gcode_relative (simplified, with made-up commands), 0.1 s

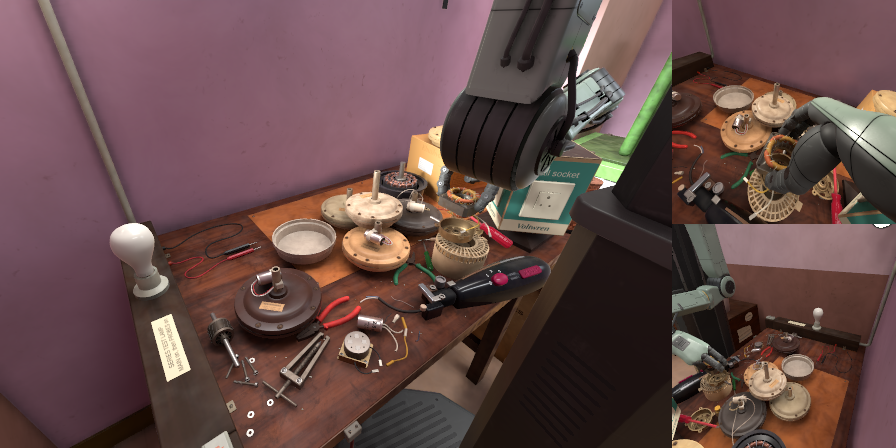R 255 -129 175, -12 38 -92, 98 19 -5, 67, tips 20 13 149, 31 99 150, 8 99 150, -14 52 67. Camera -169 356 470, 77 -34 -54, -40 -92 2

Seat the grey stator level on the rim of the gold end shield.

G91 G1 X-0.6 Y0.3 Z-3.4 A0.0 B0.0 C0.0 S52.3
